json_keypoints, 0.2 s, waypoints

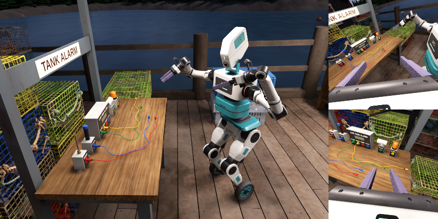R 477 -417 269, 79 -21 -57, -26 -97 0, 50. L 410 293 420, 35 -81 -47, -94 -34 -10, 128. Base. Camera 1291 1351 912, -38 -82 -43, -90 44 -4
{"right": {"points": [381.9, -390.9, 338.0, 486.0, -382.6, 269.1, 467.6, -450.5, 269.2]}, "left": {"points": [368.3, 390.6, 476.8, 340.5, 267.9, 413.2, 478.9, 318.3, 427.6]}, "base": [0.0, 0.0, 0.000]}

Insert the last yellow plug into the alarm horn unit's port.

{"right": {"points": [382.3, -390.7, 337.8, 486.2, -382.5, 268.7, 467.8, -450.4, 268.9]}, "left": {"points": [368.5, 390.5, 476.8, 340.9, 267.8, 413.2, 479.2, 318.4, 427.6]}, "base": [30.6, -2.0, -0.120]}
